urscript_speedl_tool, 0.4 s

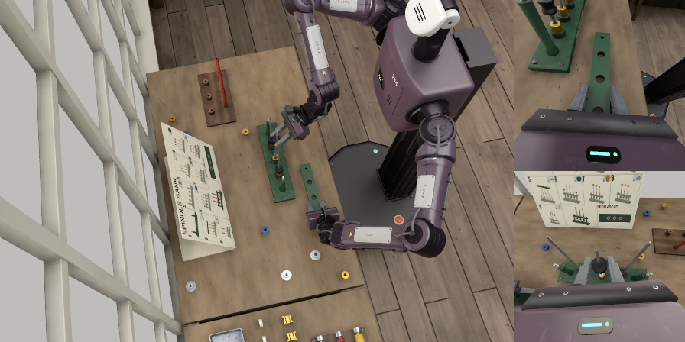R 35 1553 796, -66 70 -26, -37 -1 93, 28. L 178 1728 612, -15 65 74, 98 0 20, 40. Base. Camera 1744, -2 92 40, 100 2 0

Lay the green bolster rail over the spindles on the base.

speedl(in_tool([-0.121, -0.002, 0.132, 0.00, 0.00, 0.00]), a=5) # right
rq_move(255) # right
speedl(in_tool([0.000, 0.000, 0.000, 0.00, 0.00, 0.00]), a=5) # left
rq_move(255) # left
set_base([0.000, 0.000, 0.000])
